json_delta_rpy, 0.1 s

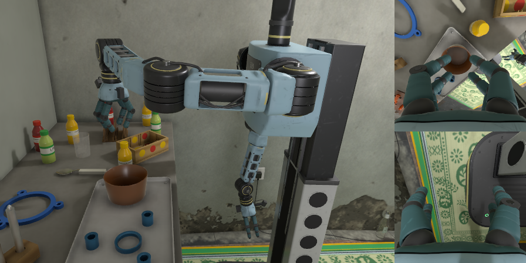R -11 -257 431, -24 0 -97, 0 100 0, 112, tips 19 -66 131, 19 66 131, -19 66 131, -19 -66 131. L 519 10 1034, 1 -1 -100, -70 -72 0, 32, tips 19 24 131, 19 -24 131, -19 -24 131, -19 24 131. Base. Camera 286 848 1359, -2 -93 -38, -100 1 3

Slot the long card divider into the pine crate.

{"right": {"position": {"x": 0.3, "y": -0.4, "z": 0.1}}, "left": {"position": {"x": 1.1, "y": 0.1, "z": -0.6}, "rotation": {"roll": 0.2, "pitch": 0.0, "yaw": 0.0}}, "base": {"forward": 17.3, "left": -2.7, "turn_left": -2.1}}
